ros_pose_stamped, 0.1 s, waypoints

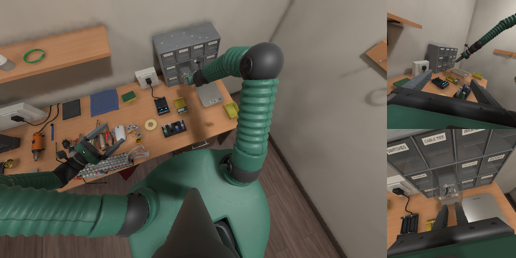R 643 -222 179, 64 0 -77, 1 -100 0, 21. L 411 271 254, 53 -84 -12, -85 -53 -3, 110. Base. Camera 85 -18 839, 34 -13 -93, -35 -94 0
right_pose: {position: {x: 0.6426, y: -0.2216, z: 0.1786}, orientation: {x: 0.941, y: 0.003, z: 0.338, w: 0.001}}
right_gripper: {position: 0.0209}
left_pose: {position: {x: 0.4114, y: 0.2707, z: 0.2542}, orientation: {x: 0.648, y: -0.373, z: 0.586, w: 0.313}}
left_gripper: {position: 0.1100}
base: {forward: 0.0000, left: 0.0000, turn_left: 0.000}

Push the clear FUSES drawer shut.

right_pose: {position: {x: 0.6590, y: -0.2193, z: 0.1795}, orientation: {x: 0.941, y: 0.003, z: 0.337, w: -0.001}}
left_pose: {position: {x: 0.4116, y: 0.2709, z: 0.2541}, orientation: {x: 0.648, y: -0.373, z: 0.586, w: 0.313}}
base: {forward: 0.0001, left: 0.0002, turn_left: 0.000}
